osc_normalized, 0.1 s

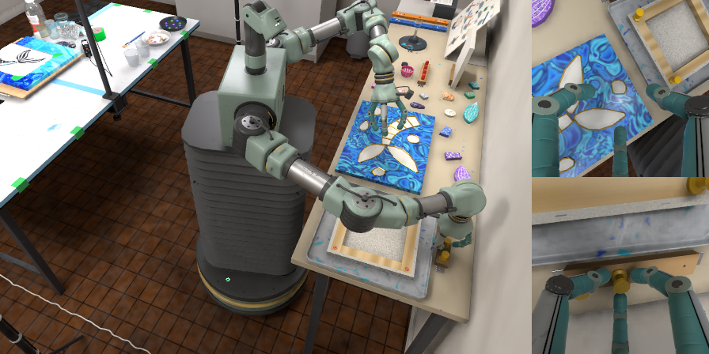R 650 -304 41, 12 12 -99, 73 66 17, 30, tips 0 -23 146, 20 11 146, -20 11 146. L 459 17 190, 22 -41 -89, -24 -90 36, 70, tips 0 43 147, 37 -22 147, -37 -22 147. Base. Camera 213 -1077 1074, -10 68 -73, 99 14 0

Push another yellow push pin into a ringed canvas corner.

[0.000, 0.000, 0.000, 0.000, 0.000, 0.000, 0.58, 0.000, 0.000, 0.000, 0.000, 0.000, 0.000, 0.000, 0.000, 0.000, 0.000, 0.000, 0.000, 0.000, 0.000, 0.000, 0.01, 0.000, 0.000, 0.000, 0.000, 0.000, 0.000, 0.000, 0.000, 0.000, 0.000, 0.000, 0.000]
